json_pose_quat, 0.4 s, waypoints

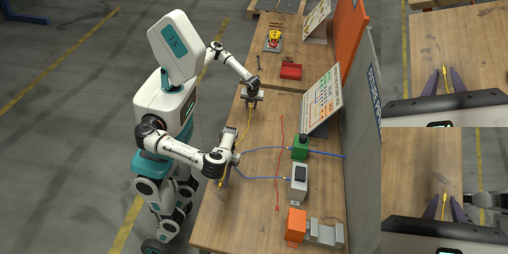R 344 -113 16, -2 -37 -93, -100 5 0, 36. L 355 517 16, -3 39 -92, 100 9 0, 36. Base. Camera 560 -1088 1270, -26 70 -67, 94 34 -1
{"right": {"position": [0.344, -0.113, 0.016], "rotation": [0.137, 0.676, -0.712, 0.132], "gripper": 0.036}, "left": {"position": [0.355, 0.517, 0.016], "rotation": [0.146, -0.662, -0.723, -0.133], "gripper": 0.036}, "base": [0.000, 0.000, 0.000]}

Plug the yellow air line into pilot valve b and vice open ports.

{"right": {"position": [0.344, -0.113, 0.014], "rotation": [0.138, 0.676, -0.712, 0.134], "gripper": 0.000}, "left": {"position": [0.355, 0.518, 0.014], "rotation": [0.147, -0.662, -0.723, -0.133], "gripper": 0.000}}
